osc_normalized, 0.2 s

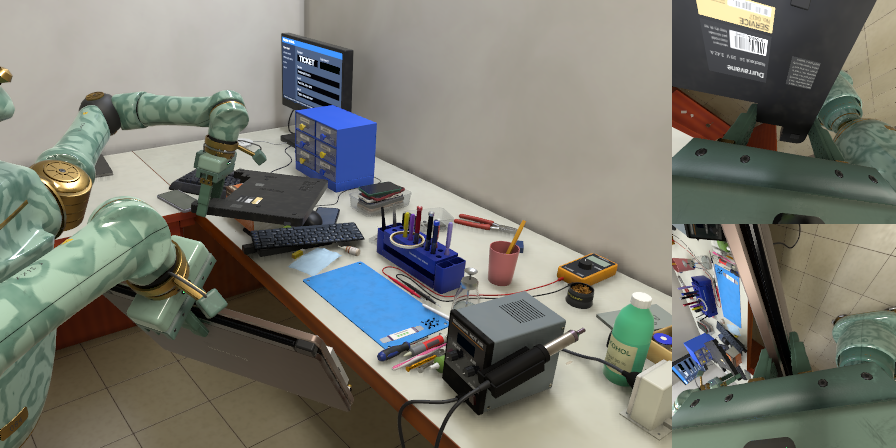R 496 25 301, 7 54 -84, -13 -83 -55, 17. L 253 522 225, -20 -15 -97, 11 -99 13, 67. Camera 838 -582 766, -24 87 -43, 96 27 2

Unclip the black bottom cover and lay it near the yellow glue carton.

[0.000, 0.000, 0.000, 0.000, 0.000, 0.000, 0.99, -0.130, 0.267, -0.024, 0.074, -0.004, -0.181, -0.07]
